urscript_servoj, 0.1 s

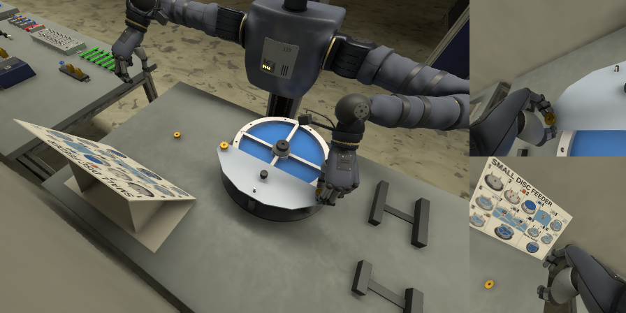R joints 113 83 -86 127 78 -89 55, 439 -351 242, 0 0 -100, 98 -20 0, 36, tips 15 21 124, 24 72 125, 6 72 125, -10 40 66, -22 39 60. L joints 99 72 -94 133 58 -87 85, 462 299 133, 1 -1 -100, -92 -40 0, 24, tips 15 -28 124, 24 -67 126, 7 -66 125, -10 -40 66, -21 -39 59. Torso joints 602. Base. Camera 815 230 641, -52 -30 -80, -51 86 1
servoj([1.9781, 1.4422, -1.5019, 2.2247, 1.3695, -1.5465, 0.9540]) # right
rq_move(160) # right
set_thumb([0.015, 0.021, 0.124]) # right
set_index([0.024, 0.072, 0.125]) # right
set_middle([0.006, 0.072, 0.125]) # right
set_ring([-0.010, 0.040, 0.066]) # right
set_little([-0.022, 0.039, 0.060]) # right
servoj([1.7221, 1.2599, -1.6438, 2.3149, 1.0099, -1.5125, 1.4775]) # left
rq_move(191) # left
set_thumb([0.015, -0.028, 0.124]) # left
set_index([0.024, -0.067, 0.126]) # left
set_middle([0.007, -0.066, 0.125]) # left
set_ring([-0.010, -0.040, 0.066]) # left
set_little([-0.021, -0.039, 0.059]) # left
set_torso([0.602])
set_base([0.000, 0.000, 0.0000])

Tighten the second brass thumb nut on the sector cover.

servoj([1.9807, 1.4432, -1.4996, 2.2294, 1.3716, -1.5499, 0.9568]) # right
set_ring([-0.010, 0.040, 0.065]) # right
set_little([-0.021, 0.039, 0.060]) # right
servoj([1.7113, 1.1811, -1.6350, 2.3009, 1.0098, -1.6704, 1.6834]) # left
rq_move(238) # left
set_thumb([0.015, -0.034, 0.122]) # left
set_index([0.023, -0.065, 0.125]) # left
set_middle([0.006, -0.065, 0.124]) # left
set_ring([-0.010, -0.040, 0.065]) # left
set_base([0.000, 0.000, 0.0001])
